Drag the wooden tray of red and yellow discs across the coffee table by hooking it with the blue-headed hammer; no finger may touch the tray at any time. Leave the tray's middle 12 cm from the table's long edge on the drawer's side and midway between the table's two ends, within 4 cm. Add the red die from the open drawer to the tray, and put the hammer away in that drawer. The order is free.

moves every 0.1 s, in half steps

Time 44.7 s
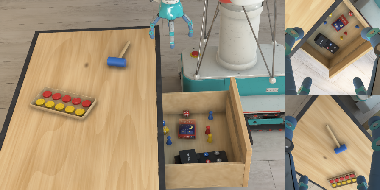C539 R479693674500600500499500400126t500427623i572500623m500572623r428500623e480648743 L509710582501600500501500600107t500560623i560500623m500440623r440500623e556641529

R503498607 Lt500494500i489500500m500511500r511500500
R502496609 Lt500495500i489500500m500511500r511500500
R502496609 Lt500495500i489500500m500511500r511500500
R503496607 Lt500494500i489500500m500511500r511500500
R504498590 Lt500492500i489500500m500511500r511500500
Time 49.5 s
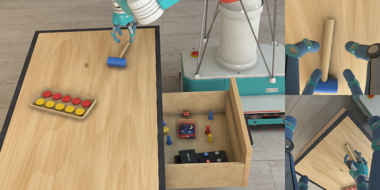C539 R480692711500600500499500400126t500427623i572500623m500572623r428500623e489649782 L467756658505600506582492556055t500534623i534500623m500466623r466500623e488684588

L487496514490516511500e483482532
L492496512492510507500e489488524
L495496506496506503500e493492514
L499498502499502502500
hold
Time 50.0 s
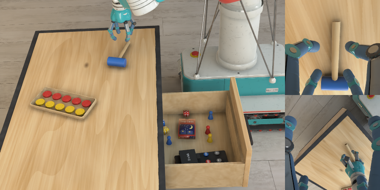C539 R480692710500600500499500400126t500427623i572500623m500572623r428500623e488649782 L464756660500600500587500549055t500534623i534500623m500466623r466500623e486681594

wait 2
L500496500
hold
L500494500
hold
L502494501
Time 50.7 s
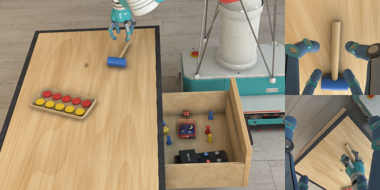C539 R480692710500600500499500400126t500427623i572500623m500572623r428500623e489649782 L464756661500600500587500549055t500534623i534500623m500466623r466500623e486681594

hold
hold
L505516503t500496500i496500500m500504500r504500500
L509536504t500496499i494500499m500506499r506500499
L511544505498502499500t500487496i482500494m500518494r518500494
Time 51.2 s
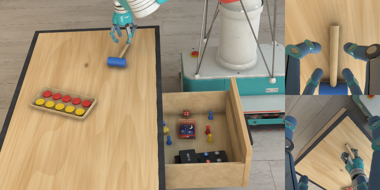C539 R480692711500600500499500400126t500427623i572500623m500572623r428500623e489649782 L465760661500600500587500549050t500532623i532500623m500468623r468500623e486683595

L506542505t500497499i496500499m500504499r504500499
L505538503t500491497i488500496m500512496r512500496
L502530501t500504502i506500503m500494503r494500503
L500514500
Li508500503
